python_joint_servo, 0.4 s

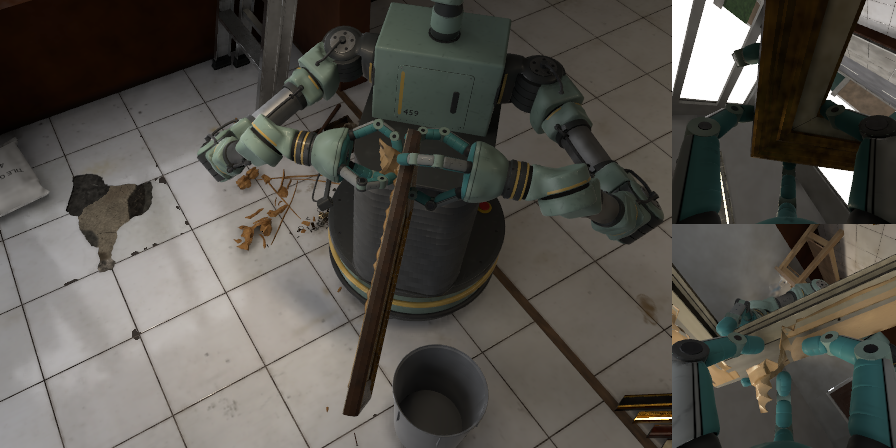R joints 69 35 -34 110 -77 61 40, 454 -17 958, 1 100 -1, -98 1 -20, 45, tips 0 -32 135, 26 15 133, -26 15 133. L joints 86 34 -47 93 -62 58 107, 499 3 1030, 0 -100 1, 42 -1 -91, 76, tips 0 51 146, 35 -22 146, -43 -16 146. Torso joints 24. Camera 1131 64 1713, -57 -16 -81, -26 97 -1
right.servo_j([1.211, 0.619, -0.589, 1.921, -1.350, 1.059, 0.698])
right.gripper.move(0.045)
right.move_thumb(0.000, -0.032, 0.135)
right.move_index(0.026, 0.015, 0.133)
right.move_middle(-0.026, 0.015, 0.133)
left.servo_j([1.507, 0.590, -0.825, 1.629, -1.084, 1.008, 1.870])
left.gripper.move(0.076)
left.move_thumb(0.000, 0.051, 0.146)
left.move_index(0.035, -0.022, 0.146)
left.move_middle(-0.043, -0.016, 0.146)
torso.move(0.024)

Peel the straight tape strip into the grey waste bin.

right.servo_j([1.211, 0.616, -0.592, 1.927, -1.356, 1.052, 0.706])
right.gripper.move(0.043)
right.move_thumb(0.000, -0.029, 0.132)
right.move_index(0.023, 0.014, 0.133)
right.move_middle(-0.023, 0.013, 0.132)
left.servo_j([1.507, 0.589, -0.823, 1.629, -1.086, 1.009, 1.857])
left.gripper.move(0.061)
left.move_thumb(0.000, 0.012, 0.135)
left.move_index(-0.006, 0.004, 0.123)
left.move_middle(0.007, 0.004, 0.122)
